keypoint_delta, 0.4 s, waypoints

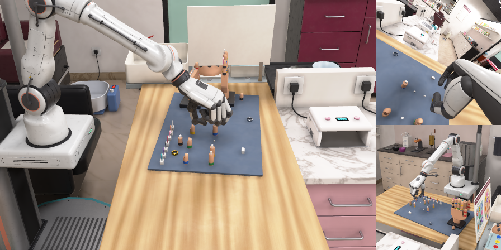R 63 718 1225, 8 100 -1, 97 -8 -24, 12, tips 25 43 155, 25 90 157, 9 62 105, -14 57 94, -30 55 84. Base. Camera 823, -1 50 87, 100 2 0

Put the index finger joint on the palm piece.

R504526456495501501504500500t500500500i500500500m500500500r500500499l501500500 B500500500
